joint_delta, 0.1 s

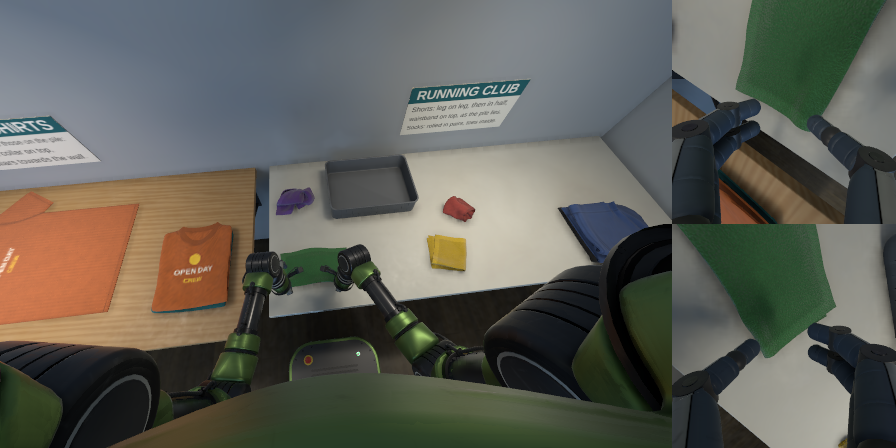R joints -25 -9 91 17 -87 42, 405 -66 880, 45 -1 -90, 83 -38 42, 46, tips 0 -32 145, 12 31 147, -12 31 146. L joints -10 -11 93 14 -92 23, 416 145 879, 44 -2 -90, -86 -30 -42, 45, tips 0 31 146, 12 -30 147, -12 -30 147. Torso joints 827. Base. Camera 96 -7 1815, 48 -5 -87, -11 -99 0

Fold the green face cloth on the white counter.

R518526503511435501505t500498500i500503500m500502500 L504529501502435512505t500502500i500497500m500498500 B500500500
